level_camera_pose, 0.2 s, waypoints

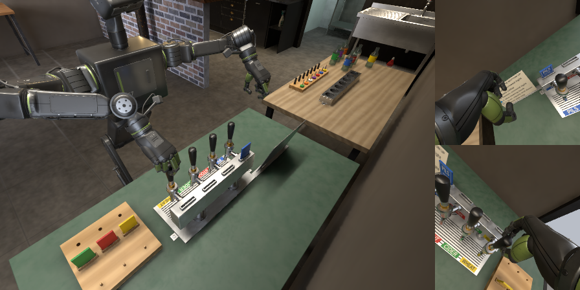R -140 523 447, 0 100 1, 84 0 -54, 21, tips 14 30 124, 25 67 126, 6 65 125, -10 40 64, -21 39 58. L 162 451 763, -1 100 -1, -74 0 68, 17, tips 17 -24 106, 17 -70 108, 6 -43 74, -10 -40 66, -21 -40 59. Base. Camera 1590, 2 69 73, 100 -3 0
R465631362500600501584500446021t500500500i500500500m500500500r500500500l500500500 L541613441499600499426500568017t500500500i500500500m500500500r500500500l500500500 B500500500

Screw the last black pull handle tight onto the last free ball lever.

R465631362501600501554500416005t502514496i498491497m500492497r500500498l501500498 L540613441499600499426500568018t500501500i499500499
